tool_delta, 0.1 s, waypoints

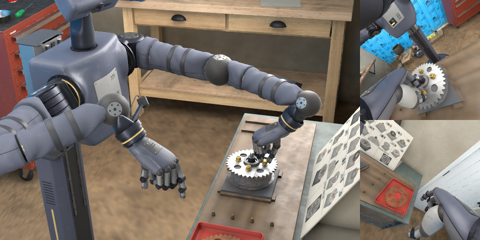R -65 724 1004, 0 100 0, 91 0 -42, 56, tips 15 -1 125, 15 95 126, 6 44 74, -10 40 65, -22 39 59. L 219 856 1318, -1 100 0, 99 1 -14, 1, tips 17 -35 125, 16 -57 125, 7 -45 63, -10 -42 56, -22 -42 51. Base. Camera 1826, -2 48 88, 100 4 0

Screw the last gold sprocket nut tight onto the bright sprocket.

R500500500500500500501i500500500m500500499r500500500l501499499 L501500498499501499499t500493498i501506498m500501500r500500500l501500501 B500500500
